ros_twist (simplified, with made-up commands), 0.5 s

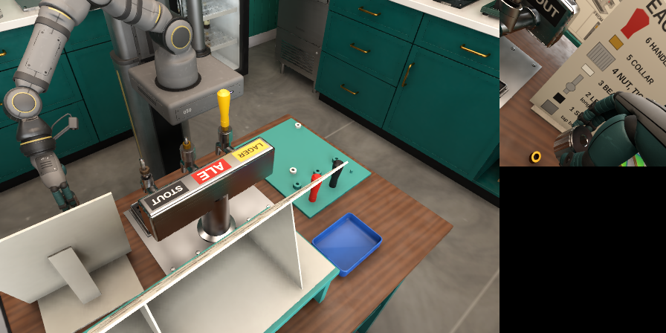R 340 -451 151, 0 0 -100, 98 -22 0, 28, tips 12 16 105, 20 57 105, 5 58 105. Base. Camera 968 -458 747, -54 46 -71, 63 77 2

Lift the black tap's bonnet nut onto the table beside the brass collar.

twist: {linear: {x: -0.035, y: -0.067, z: -0.131}, angular: {x: 0.01, y: 0.00, z: -0.65}}
gripper: {position: 0.014}
thumb: {thumb_x: 0.000, thumb_y: 0.000, thumb_z: 0.000}
index: {index_x: 0.000, index_y: 0.000, index_z: 0.000}
middle: {middle_x: 0.000, middle_y: 0.000, middle_z: 0.000}
cmd_vel: {linear: {x: 0.000, y: 0.000}, angular: {z: 0.000}}
